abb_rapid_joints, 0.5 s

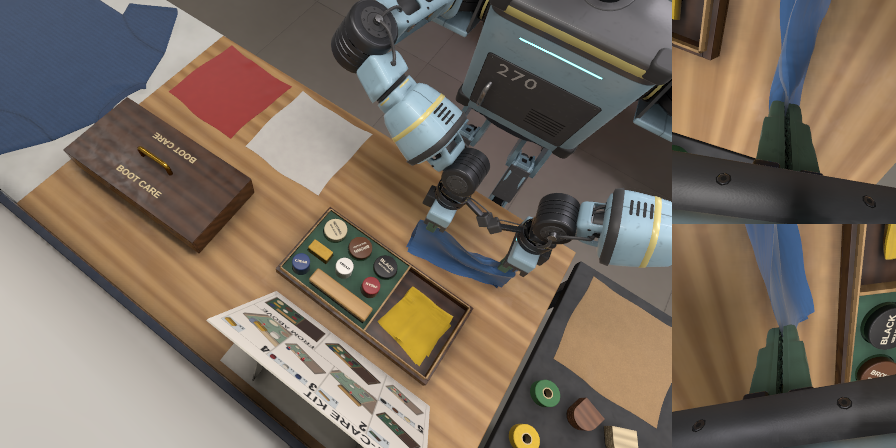R joints 118 15 -114 103 -91 66 -7, 438 -31 99, 8 1 -100, 99 8 8, 2. L joints 123 34 -120 116 85 -65 -5, 430 150 102, 9 1 -100, -99 -7 -9, 2. Torso joints 465. Base. Camera 926 -31 969, -37 -19 -91, -56 82 6
T_ROB_R: MoveAbsJ [118.4,15.1,-114.4,103.3,-90.7,65.9,-7.3], vmax, fine, tool0;
T_ROB_R: g_MoveTo 1.8;
T_ROB_L: MoveAbsJ [122.5,33.8,-119.8,115.9,85.2,-65.1,-4.6], vmax, fine, tool0;
T_ROB_L: g_MoveTo 2.3;
Set_torso [465.1];
Set_base [0.0,0.0,0.0];

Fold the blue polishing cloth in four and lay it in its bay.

T_ROB_R: MoveAbsJ [118.5,13.6,-120.6,115.8,-110.7,62.9,14.1], vmax, fine, tool0;
T_ROB_R: g_MoveTo 0.0;
T_ROB_L: MoveAbsJ [119.6,32.8,-124.3,127.4,62.6,-65.9,16.1], vmax, fine, tool0;
T_ROB_L: g_MoveTo 5.4;
Set_torso [466.2];
